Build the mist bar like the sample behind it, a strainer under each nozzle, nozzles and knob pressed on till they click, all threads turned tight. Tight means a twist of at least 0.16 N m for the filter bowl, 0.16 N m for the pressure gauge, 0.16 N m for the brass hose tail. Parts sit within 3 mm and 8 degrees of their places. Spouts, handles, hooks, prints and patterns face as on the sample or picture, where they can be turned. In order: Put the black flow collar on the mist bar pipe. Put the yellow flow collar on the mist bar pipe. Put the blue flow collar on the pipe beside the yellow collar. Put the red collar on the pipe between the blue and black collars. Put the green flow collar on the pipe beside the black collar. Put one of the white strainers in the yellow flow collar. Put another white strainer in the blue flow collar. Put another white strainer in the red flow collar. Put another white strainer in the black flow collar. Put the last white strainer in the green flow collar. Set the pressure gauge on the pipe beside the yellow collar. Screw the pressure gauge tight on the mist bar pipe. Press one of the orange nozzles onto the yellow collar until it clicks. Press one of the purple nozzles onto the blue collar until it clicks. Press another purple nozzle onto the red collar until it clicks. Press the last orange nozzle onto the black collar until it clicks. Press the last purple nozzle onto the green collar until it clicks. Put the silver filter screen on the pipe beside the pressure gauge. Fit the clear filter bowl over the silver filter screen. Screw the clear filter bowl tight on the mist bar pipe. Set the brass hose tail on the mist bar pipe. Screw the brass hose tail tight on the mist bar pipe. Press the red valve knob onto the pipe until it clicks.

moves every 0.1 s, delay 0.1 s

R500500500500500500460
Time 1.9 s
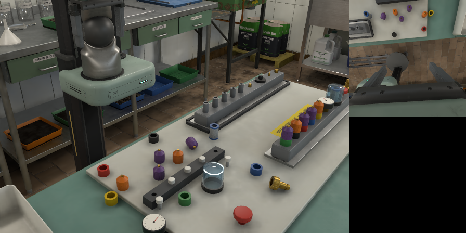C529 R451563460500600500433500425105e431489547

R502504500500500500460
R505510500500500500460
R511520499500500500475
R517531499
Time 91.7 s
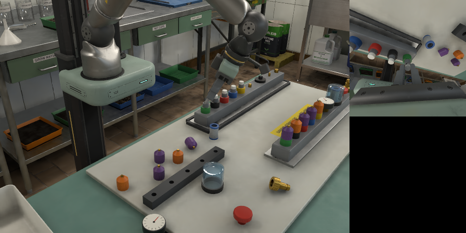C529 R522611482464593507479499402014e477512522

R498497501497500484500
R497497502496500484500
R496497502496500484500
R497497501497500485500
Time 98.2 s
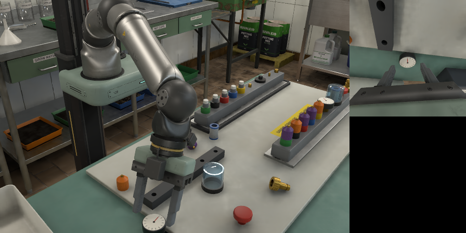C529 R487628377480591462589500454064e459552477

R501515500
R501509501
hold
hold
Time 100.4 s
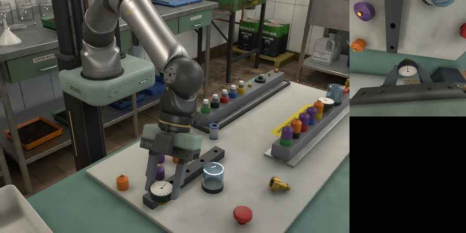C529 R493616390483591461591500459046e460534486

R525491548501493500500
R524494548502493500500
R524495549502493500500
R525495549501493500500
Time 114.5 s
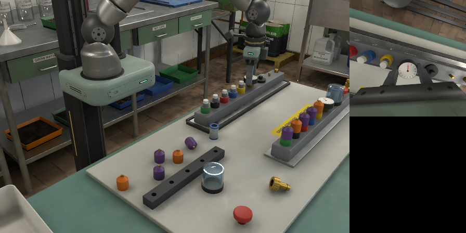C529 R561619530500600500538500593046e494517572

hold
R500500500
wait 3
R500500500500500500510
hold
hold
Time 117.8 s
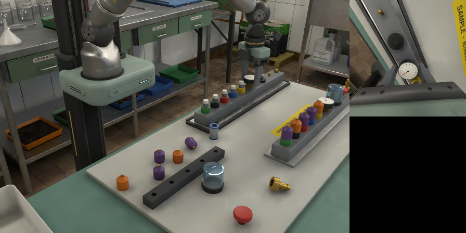C529 R561620530500600499572500431056e485512535

R499500500501449500500
R500500500501449500500
R500500500500449500500
R500500500500449500500
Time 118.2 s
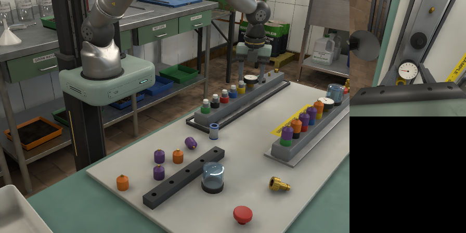C529 R561620530500600500600500492056e483514528

R500500500500449500500
R500500500500449500500
R500500501500449500500
R500501500501448500500
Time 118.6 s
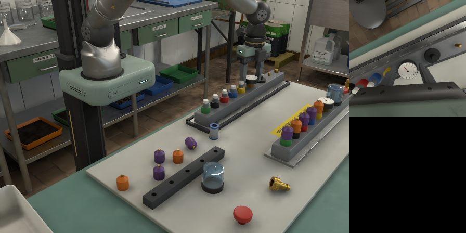C529 R561620530500600499569501572056e482517521

R500500500501449500500
R500500500500449500500
R500500500500457500500
R500501500500477500500
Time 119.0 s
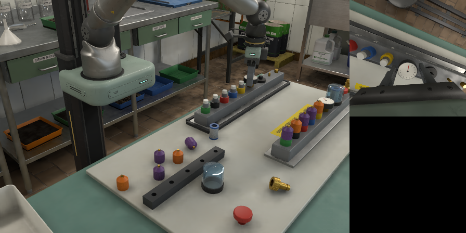C529 R561620530500600500509500600056e481521514

R500500500
hold
hold
R500500500500500500460
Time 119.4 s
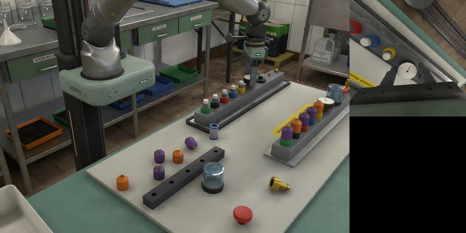C529 R561620530500600500497500600056e481521513

R500500500500500500460
R500500500501500500460
R500500501501500500490
R500500501500508500490
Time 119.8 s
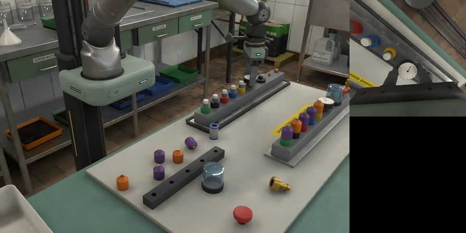C529 R561620530500600500498500600046e481521513

R500500501500528500490
R500500501501545500500
R500500501500551500500
R500501500500551500500
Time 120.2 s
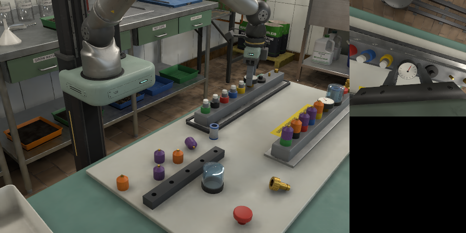C529 R561620530500600500552500585046e482518519

R500500500500551500500
R500500500500552500500
R500500500500551500500
R500500500500551500500
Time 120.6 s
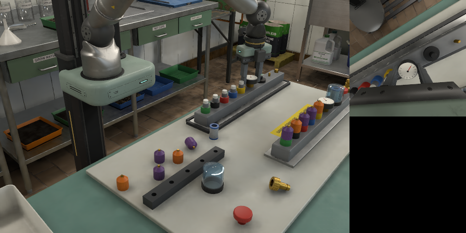C529 R561620530500600500599500514046e483515526

R500500500500551500500
R499500500499551500500
R499500500499551500500
R499500500500551500500
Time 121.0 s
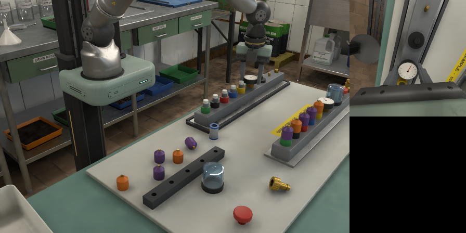C529 R561620530500600500585500448046e484513533

R499500500500551500500
R499500500499551500500
R499500500500552500500
R499500500500552500500
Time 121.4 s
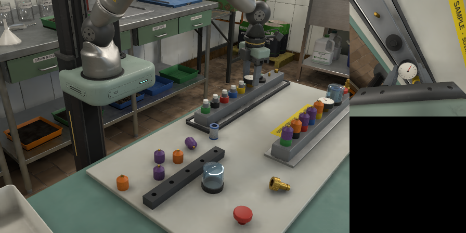C529 R561620530500600500513500401046e486512539

R499500500500551501500
R499500501500551501500
R499500501500551501500
R499500501500551501500
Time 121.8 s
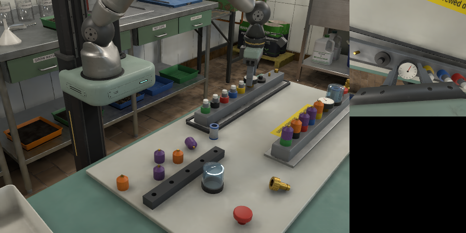C529 R561620530500600500439500421046e487511546

R499500501500551501500
R499500501500551501500
R499500501500551501500
R499500501500551501500
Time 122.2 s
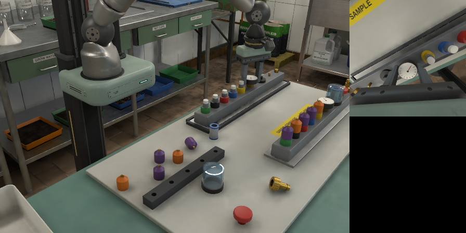C529 R561620530500600500403500477046e489511552

R499500501500551501500
R499500501500551500500
R500500501500551500500
R500500501500551501500
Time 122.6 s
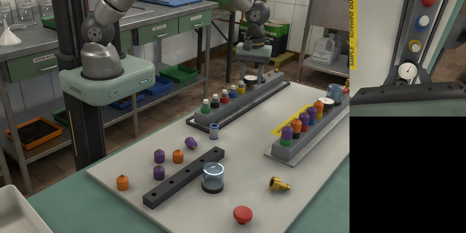C529 R561620530500600500415500553046e490512559

R500500501500552500500
R500500501500551500500
R500500501500551500500
R500500501500551500500
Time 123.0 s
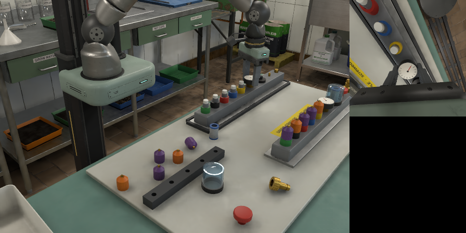C529 R561620530500600500488500599046e492514566

R500500501500551500500e506508518
R500500500500543500500
R500500500500523500500
hold
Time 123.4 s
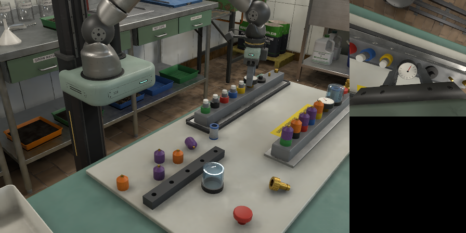C529 R561620530500600500536500593046e494517572

hold
R500500500500500500510
hold
hold
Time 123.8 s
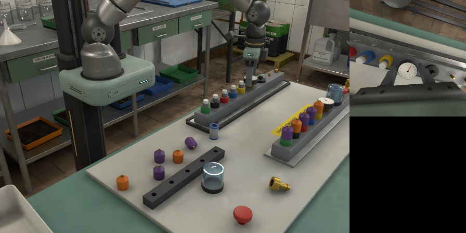C529 R561620530500600500537500593056e494517572

hold
R500500500500498500500
R500500500500482500500
R500500500500462500500
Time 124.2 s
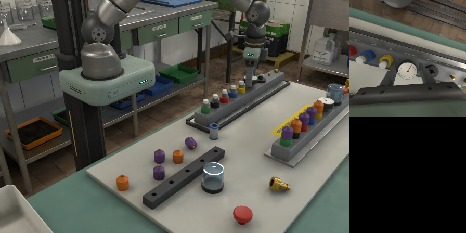C529 R561620530500600500517500598056e494516571

R500500500500452500500
R500500500501449500500
R500500500501448500500
R500500499500449500500
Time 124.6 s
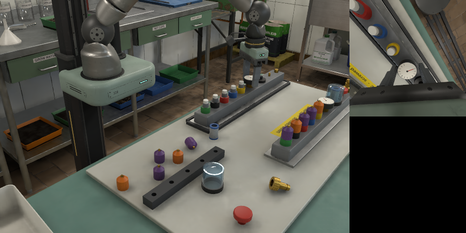C529 R561620530500600500443500582056e492514563

R500500500500449500500
R500500500500449500500
R500500500500449500500
R500500500500449500500
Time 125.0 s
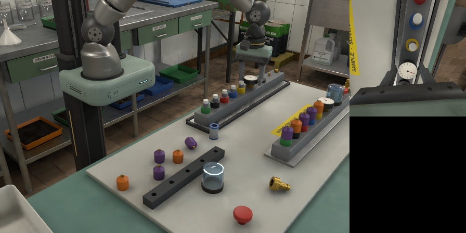C529 R561620530500600500402500518056e490512557

R500500500500449500500
R499500500501449500500
R500500500501449500500
R500500500500449500500
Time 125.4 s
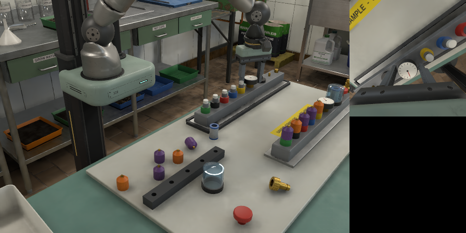C529 R561620530500600500418500443056e488511550

R500500501500449500500
R500500500500449500500
R500500499500449500500
R500500500500449500500
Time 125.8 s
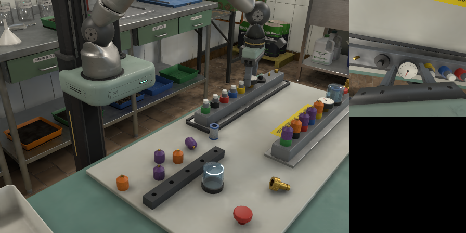C529 R561620530500600500473500404056e487511543

R500500500500449500500
R500500500500449500500
R500500500500449500500
R500500500500449500500
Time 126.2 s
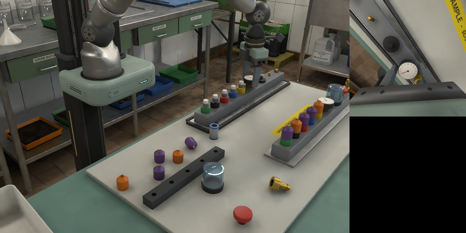C529 R561620530500600500557500418056e485512537

R500500500500449500500
R500500500500449500500
R500500500500449500500
R500500500500449500500
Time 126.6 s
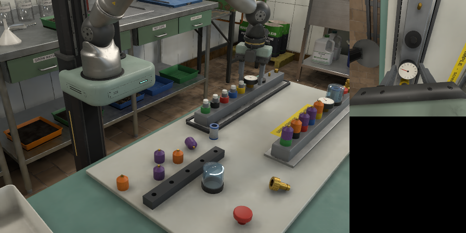C529 R561620530500600500598500483056e484514530

R500500500500448500500
R500501500500448500500
R500501500500449500500
R500500500500449500500
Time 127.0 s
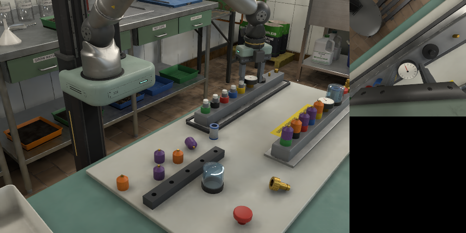C529 R561620530500600500581500558056e483516523

R500500500500449500500
R500500500500449500500
R500500500501449500500
R500500500501450500500
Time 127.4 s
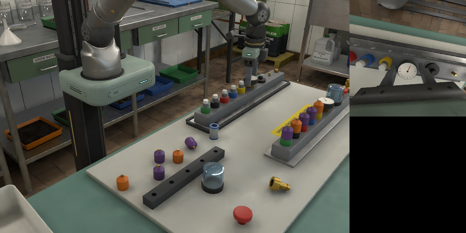C529 R561620530500600500517500599056e482520515

R500500500500467500500
R500500500500487500500
hold
hold
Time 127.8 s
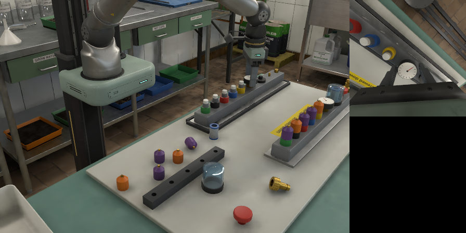C529 R561620530500600500495500600056e481522512

R500500501500501500460
R500500501500501500460
R500500500500500500460
R500500501500500500490
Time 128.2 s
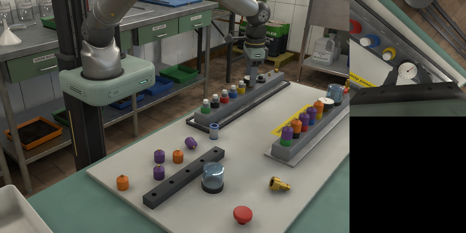C529 R561620530500600500496500600046e481522513

R500500501500502500490
R500500501500518500490
R500500501500539500500
R500500501500551500500
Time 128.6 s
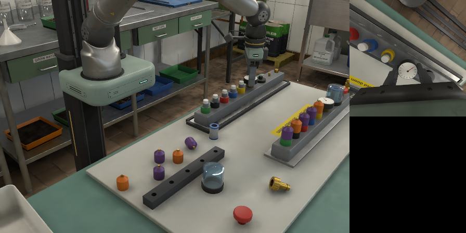C529 R561620530500600500535500594046e481520515

R500500501500554500500
R500500501500553500500
R500500501500553500500
R500500500500553501500
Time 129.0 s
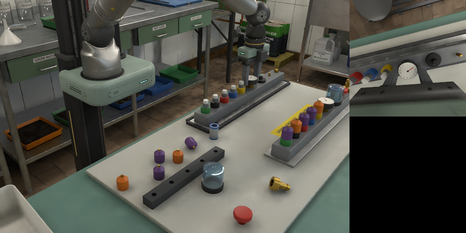C529 R561620530500600500593500538046e483516523

R500500500500553501500
R499500500500553500500
R499500501500554501500
R499500501500553501500
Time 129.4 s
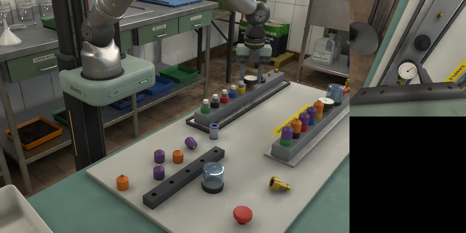C529 R561620530501600500591500458046e484513530

R499500501500553501500
R499500500500553501500
R499500500500554501500
R499500501500554501500
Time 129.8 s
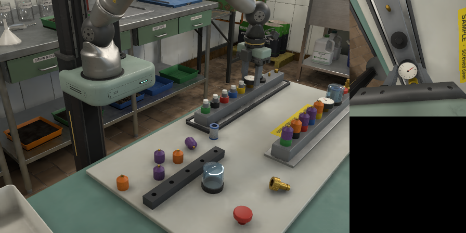C529 R561620530500600500541500409046e485512538

R499500501500553501500
R499500501500553501500
R499500501500553500500
R499500501500553500500
